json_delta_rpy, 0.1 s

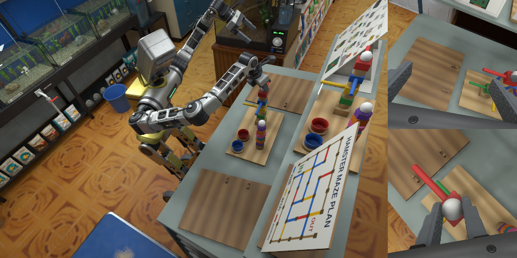R 545 102 269, 29 35 -89, 76 -65 0, 28. L 434 319 408, 77 0 -64, 1 -100 0, 110. Base. Camera 647 -769 1010, -34 57 -75, 92 35 -16

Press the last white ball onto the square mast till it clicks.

{"right": {"position": {"x": 0.1, "y": 0.6, "z": -2.0}, "rotation": {"roll": -0.1, "pitch": 0.2, "yaw": 0.0}, "grip": 0.17}}
